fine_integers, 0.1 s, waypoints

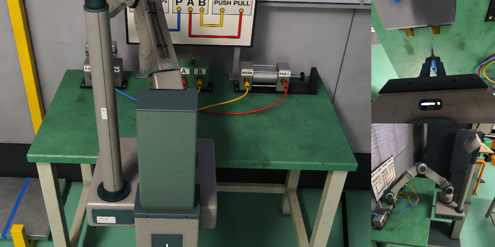R 570 280 125, -2 0 -100, 0 -100 0, 13. Base. Camera -1000 -41 1008, 81 0 -58, 1 -100 2
57000,27978,12534,31378,-19,-264,1347,0,0,0

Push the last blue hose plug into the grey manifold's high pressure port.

57157,30767,9890,31376,73,-294,43,24,0,3
